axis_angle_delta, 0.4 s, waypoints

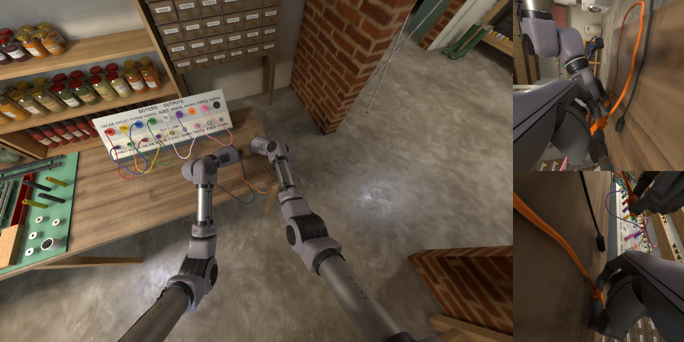R 738 -6 825, 74 3 -67, 9 99 14, 4, tips 15 33 109, 22 60 110, 5 43 74, -11 40 66, -27 38 60. L 645 107 883, 74 0 -67, -12 98 -14, 2, tips 15 -34 109, 22 -57 110, 5 -45 62, -12 -43 55, -28 -40 50. Base. Head 0 63. Camera 223 0 1538, 46 0 -89, 0 -100 0

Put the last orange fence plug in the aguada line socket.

right position: -1.0 -0.2 1.5; rotation: -0.23 0.97 -0.02 0.6; gripper: 0.0; thumb: 0.3 1.9 -1.1; index: -0.1 -1.8 -1.2; middle: 0.0 0.0 -0.4; ring: 0.0 0.0 -0.4; little: 0.0 0.0 -0.3
left position: 0.0 0.0 0.1; rotation: -0.21 -0.21 0.95 0.1; gripper: 0.0; thumb: 0.3 -1.0 -0.5; index: -0.1 0.9 -0.5; middle: 0.0 0.0 0.0; ring: 0.0 0.0 0.0; little: 0.0 0.1 0.0
